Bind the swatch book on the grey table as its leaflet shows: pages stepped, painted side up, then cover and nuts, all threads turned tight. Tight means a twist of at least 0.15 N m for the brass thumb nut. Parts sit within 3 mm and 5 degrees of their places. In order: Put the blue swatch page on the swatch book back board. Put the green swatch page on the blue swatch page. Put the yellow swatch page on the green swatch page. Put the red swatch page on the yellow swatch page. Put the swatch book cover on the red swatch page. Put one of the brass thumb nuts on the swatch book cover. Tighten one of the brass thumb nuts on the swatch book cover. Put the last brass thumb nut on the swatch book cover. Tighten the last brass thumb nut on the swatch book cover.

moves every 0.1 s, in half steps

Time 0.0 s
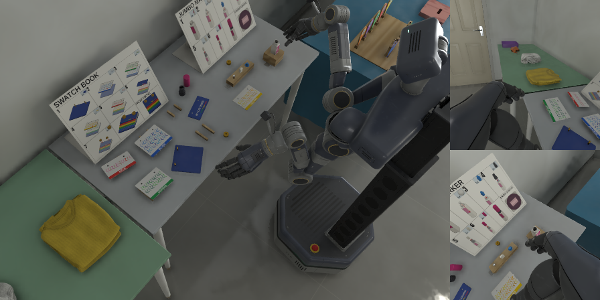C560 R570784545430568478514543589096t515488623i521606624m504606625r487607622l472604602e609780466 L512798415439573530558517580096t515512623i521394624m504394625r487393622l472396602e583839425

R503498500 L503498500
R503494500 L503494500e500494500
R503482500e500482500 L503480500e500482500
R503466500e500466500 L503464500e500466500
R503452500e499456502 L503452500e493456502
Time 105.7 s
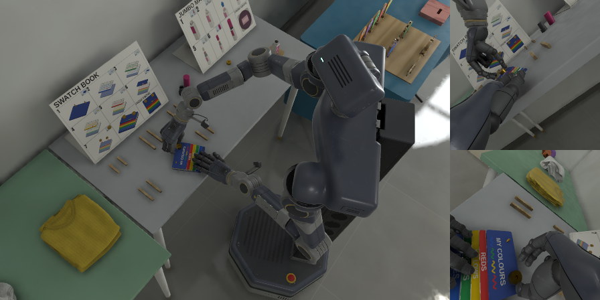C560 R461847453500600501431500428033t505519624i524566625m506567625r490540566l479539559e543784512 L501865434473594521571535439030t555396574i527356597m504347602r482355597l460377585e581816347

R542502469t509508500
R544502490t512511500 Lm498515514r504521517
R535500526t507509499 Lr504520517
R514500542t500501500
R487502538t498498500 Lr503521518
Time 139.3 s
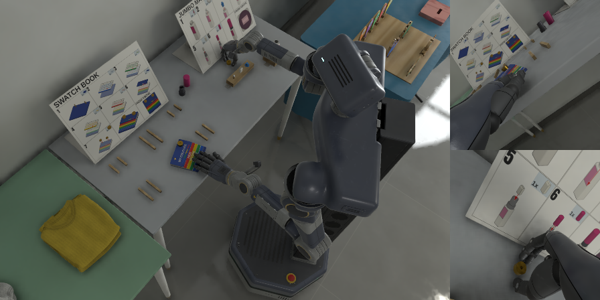C560 R517852575500600500433500574031t515524624i523570625m507570625r490540566l478539560e599799511 L501865435473594521571534439030t555396574i527356597m504346601r482355597l460377585e581816347

Ri500495500m500496500
Rt500505500i500495500
Rt500504500i500495500m500496500
Rt500504500i500495500m500496500
Rt500504500i500495500m500496501
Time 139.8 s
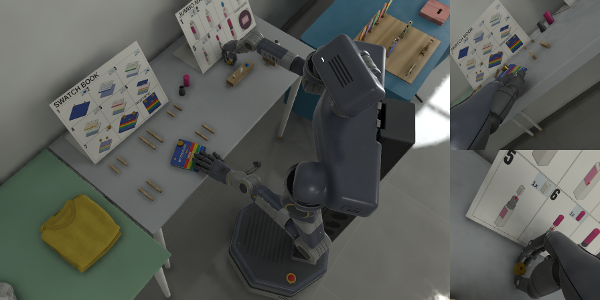C560 R517852575500600500433500574020t515529625i524563626m506564625r490540566l478539560e599799511 L501865435473594521571534439030t555396574i526356597m504346601r482355597l460377585e581816347

Rt500500499i500499500m500496501 Lr502506507
Rm500495500
Rm500494500
Rm500494499
Rt500502500i500498499m500499499r500500499 Lr502506506
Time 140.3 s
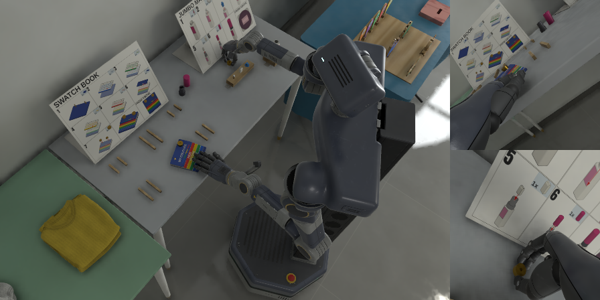C560 R517852575500600500433500574018t515527624i524562626m507558626r490540566l478539560e599799511 L501865435473594521571534439030t555396574i526356597m504346601r482355597l460377585e581816347

Rt501508499i499496499m500498498r500500498l501500499
Ri499496499r500500497l501500497
R498492499t500507499m500499500r500500497
R498484499m499498499r500500497l500500497e505492506 Lr502506507
R498474499i500496499r500500497e506490509
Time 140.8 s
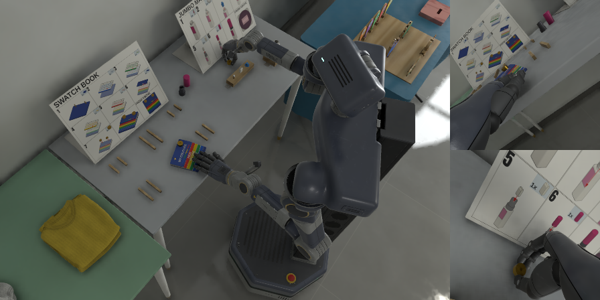C560 R517850575500600500433500574016t515529624i523562625m507559625r490540563l479539557e599799512 L501865435473594521571534439030t555396574i526356597m504346601r482355597l460377585e581816347

R498468499r500500497l500500498e506490509
R498460499m500498499r500500497l500501498e506488509 Lr502506506
R498456499e505488511 Lr502505505
R498470499e502492507 Lr502505506
Rr500501499l500501498e500496503 Lr502506507
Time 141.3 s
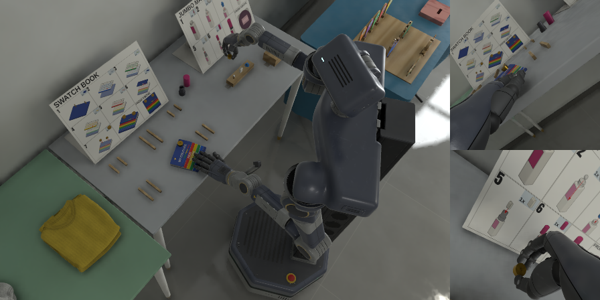C560 R517841575500600500433500574016t515529624i524561625m506558625r490540559l478540554e600796514 L501865435473594521571534439031t555396574i526356597m504346601r482355597l460377585e581816347

R497498498
Lm497530523r502506506
Rt501506498r499501499
Lr502505505
R495494486500494500500 Lr502507506
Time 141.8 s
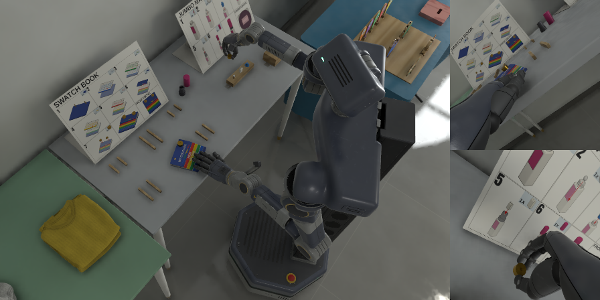C560 R516841574500600500433500574016t515529624i524561625m506558625r490541558l478541552e600796514 L501865435474594521571534439031t555396574i526356597m504346601r483355597l460377585e581816347

R486484465500484500500
R475474442500474500500
R469470428500468500500 Lr502508508
R468474422500464500500e508496503
R466480421500464500500e505494506 Lm496530523
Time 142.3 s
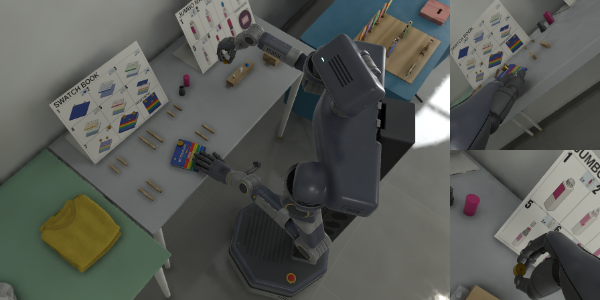C560 R510835559500600501417500556016t515529624i524561625m506558625r490541558l478541552e602796514 L501865435474594521571534439030t555396574i526356597m505346601r483356597l460377585e581816347

R466484421498464499500t501507499i499495499r500501499e499496504
R466488418498464499500t501506499i499496499e492498504
R464492417500464500500m500499500e490498503
R464494417500464500500e486498505
R466496418500464500500e482498507
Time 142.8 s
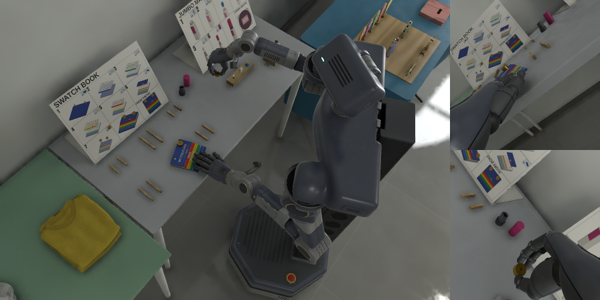C560 R501832538500600501403500525016t515529624i524561626m506559625r490542557l478541552e600795515 L501865435474594521571534439030t555396574i526356597m504346601r483356597l460377585e581816347

R466498418500464500500e478498509
R466498418498464499500 Lr501507508
R466498418498464499500
R466498418500464500500 Lr501507509
R464498417500464500500 Lr501506508
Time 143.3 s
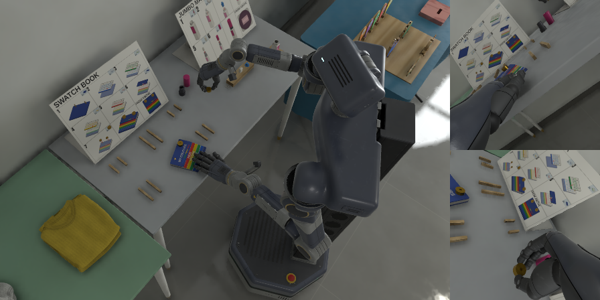C560 R492831515500600501400500491016t515529624i524561626m506559625r490542557l478541552e593795517 L501865435473594521571534439030t555396574i526356597m504346601r482355597l460377585e581816347

R464500417500464500500e458490514 Lr501506507
R465500420499464502500 Lr501507507
R465500420499464502500 Li500500499r502511511
R464500417500464500500 Lr501506506
R464502417500464500500 Li501500500
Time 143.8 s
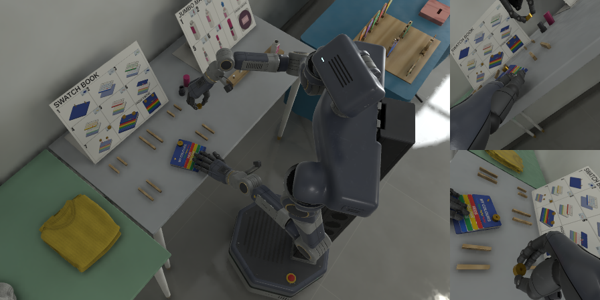C560 R482831493500600501410500457016t515529624i524561626m506559625r490542557l478541552e579793520 L501865435473594521571534439030t555396574i526356596m504347603r483357600l460377585e581816347

R466502418500464500500e437488501 Lr501505504
R467502416500464500500e434484499 Li500501501m496528521r501505504
R466504418500464500500e432486492 Lr501505503
R466504418500464500500e430490483
R466504418500464500500e429490478 Lr501505503
